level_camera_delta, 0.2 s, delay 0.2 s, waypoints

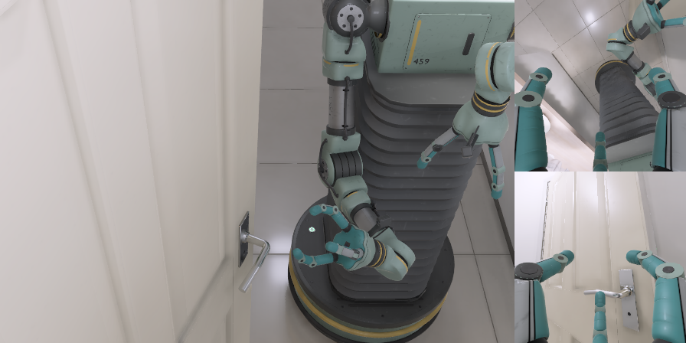R 145 1117 790, -77 -60 -20, -53 44 73, 85, tips 0 -51 147, 44 25 147, -44 25 147. L 421 978 869, 0 100 0, -100 0 -2, 142, tips 0 82 147, 71 -41 147, -71 -41 147. Camera 2186, 2 76 65, 100 -3 0

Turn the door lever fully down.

R468523455502527440499t500499500i500500500m500500500 L500500500500500500500
